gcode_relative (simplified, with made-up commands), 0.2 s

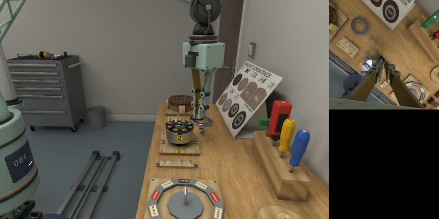R 827 53 144, 2 0 -100, 56 -83 1, 11. Camera 730 -645 432, -4 93 -38, 100 5 0

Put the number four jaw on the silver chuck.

G91 G1 X-32.7 Y17.5 Z1.8 A-0.4 B0.0 C-15.7 S0.0
